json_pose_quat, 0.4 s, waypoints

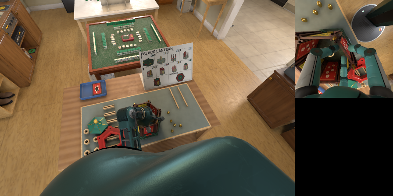R 313 -217 163, -13 -12 -98, -14 99 -10, 29, tips 0 -23 153, 19 11 152, -20 11 152. Base. Head -37 57. Camera 86 -42 893, 43 -33 -84, -60 -80 0
{"arm": {"position": [0.313, -0.217, 0.163], "rotation": [0.070, 0.066, -0.994, 0.054], "gripper": 0.029, "thumb": [0.000, -0.023, 0.153], "index": [0.019, 0.011, 0.152], "middle": [-0.020, 0.011, 0.152]}, "base": [0.000, 0.000, 0.000], "head": [-0.644, 0.996]}

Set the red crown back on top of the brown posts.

{"arm": {"position": [0.313, -0.217, 0.182], "gripper": 0.046, "thumb": [0.000, -0.034, 0.153], "index": [0.029, 0.017, 0.152], "middle": [-0.029, 0.017, 0.153]}}
